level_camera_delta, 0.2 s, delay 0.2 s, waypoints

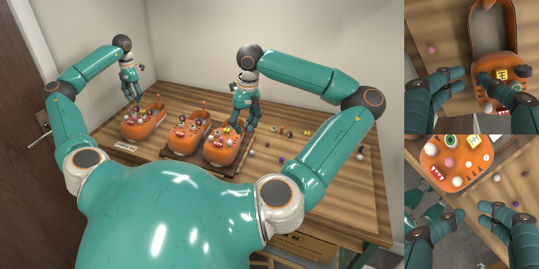R 119 487 640, 0 100 0, 86 0 51, 16, tips 0 -17 145, 12 16 146, -12 16 147. L -309 543 944, 0 100 0, 78 0 -63, 18, tips 0 18 145, 12 -18 146, -12 -17 147. Base. Camera 678, -2 62 78, 100 3 0

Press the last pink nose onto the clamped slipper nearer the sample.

R499500500500500500501t500500500i500500500m500500500 L470526534500478501499t500500500i500501501m500500500 B500500500
